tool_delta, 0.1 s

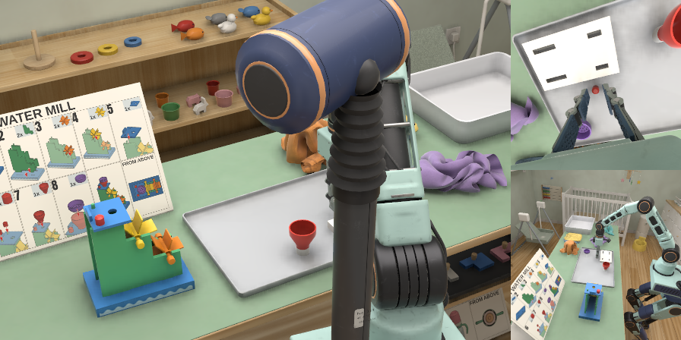R 160 1028 1475, 2 100 1, -89 2 -46, 33. Base. Camera 1070, -2 54 84, 100 3 0

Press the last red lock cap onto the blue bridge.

R500500508500500500500
